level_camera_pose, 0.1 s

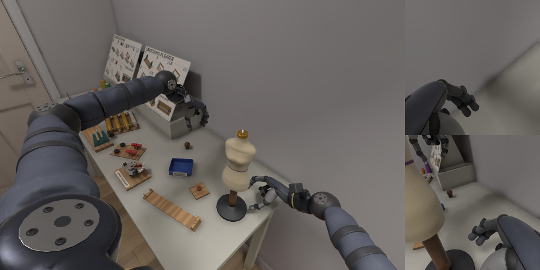R 163 573 417, -75 66 4, -2 -8 100, 66, tips 15 6 124, 24 87 125, 6 88 125, -10 40 66, -21 39 59. L -23 438 646, 0 100 0, -80 0 -60, 42, tips 15 -19 125, 24 -75 125, 6 -75 125, -10 -41 66, -22 -39 60. Base. Head 45 37. Camera 1438, 0 60 80, 100 0 0
R541643354425566504498492600066t500500500i500500500m500500500r500500500l500500500 L494610411500600500420500440042t500500500i500500500m500500500r500500500l500500500 B500500500 E500500

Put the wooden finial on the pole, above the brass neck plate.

R534646354425566504498492600066 L491617418500600500431500428042r500500499
